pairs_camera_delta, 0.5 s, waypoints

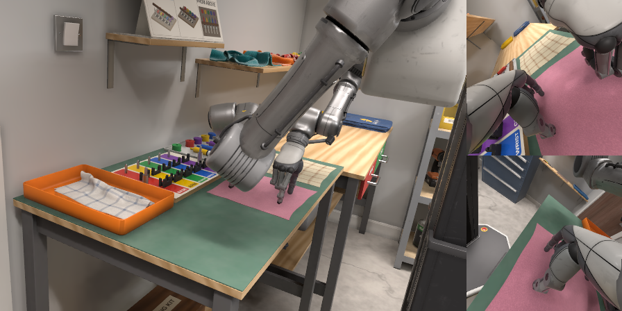R 152 112 1122, -11 95 29, -50 20 -84, 46, tips 12 8 134, 16 94 135, 7 47 80, -11 43 71. L 22 75 1193, -11 95 30, -51 21 -84, 47, tips 12 -7 134, 16 -94 135, 7 -47 80, -11 -43 71. Base. Camera 434, 11 -95 -29

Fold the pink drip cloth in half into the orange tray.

R: position x=+0 y=+3 z=+1 rotation rx=+0.1 ry=-0.5 rz=-0.2 grip=-17 thumb thumb_x=+1 thumb_y=+5 thumb_z=-1 index index_x=+0 index_y=-8 index_z=+0 middle middle_x=+0 middle_y=-1 middle_z=-1 ring ring_x=+0 ring_y=+0 ring_z=-1 | L: position x=+0 y=+1 z=+0 rotation rx=+0.3 ry=-0.6 rz=-0.1 grip=-20 thumb thumb_x=+0 thumb_y=-6 thumb_z=+0 index index_x=+0 index_y=+9 index_z=+0 middle middle_x=+0 middle_y=+0 middle_z=-1 ring ring_x=+0 ring_y=+0 ring_z=+0 | base forward=+0 left=+0 turn_left=+0.0
